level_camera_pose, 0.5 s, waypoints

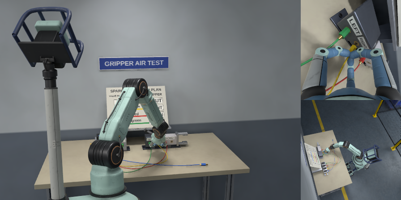R 42 748 1866, -6 69 72, 83 -37 42, 3, tips 0 -11 131, 4 3 128, -11 6 132. Base. Camera 804, 0 24 97, 100 0 0
R511687717494569572583463542003t500500500i500500500m500500500 B500500500

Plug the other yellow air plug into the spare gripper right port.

R511688718494568573583463542000t500507498i497497499m509495496
